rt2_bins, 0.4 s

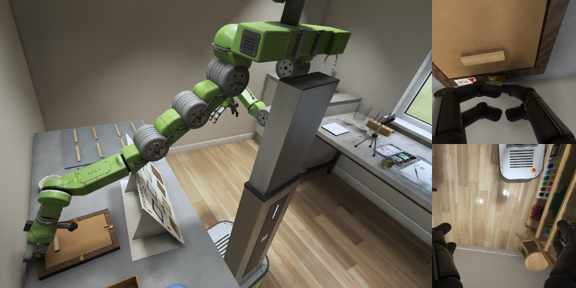R 418 -183 169, 0 0 -100, 1 100 0, 126, tips 18 -92 134, 18 92 134, -18 92 134, -18 -93 134. L 170 851 40, 5 42 -91, -95 30 8, 0, tips 0 0 146, 18 -11 108, -18 -11 108, -18 11 108. Base. Camera -478 778 845, 58 -60 -55, -64 -75 15

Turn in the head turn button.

0 128 128 128 128 128 128 0 128 128 128 128 128 128 128 128 128 128 128 128 125 109 127 102 131 128 255 128 128 128 128 128 128 128 128 128 128 128 128 128 128 128
